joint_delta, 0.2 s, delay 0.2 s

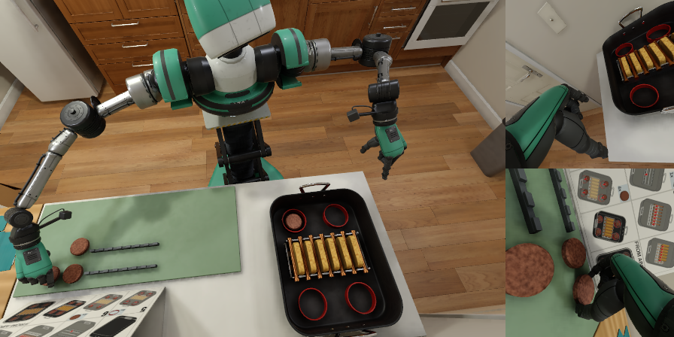R joints 64 81 -69 51 120 -38 -76, 499 -725 28, 18 -40 -90, 93 36 2, 36, tips 15 11 125, 15 79 125, 6 44 68, -10 41 61, -21 40 55. L joints 86 87 -62 122 72 -78 46, 468 351 200, 0 0 -100, -98 -17 0, 63, tips 15 7 124, 15 -100 126, 6 -43 74, -10 -41 66, -21 -39 59. Torso joints 245. Base. Camera 763 -100 846, -50 11 -86, 25 97 -2

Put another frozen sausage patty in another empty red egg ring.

R518513506520469484529485t500505500i500496500m500500499r500501499l501500500 L500501500500500500500499t500500500i500500500m500500500r500500500l501500500 B500500500
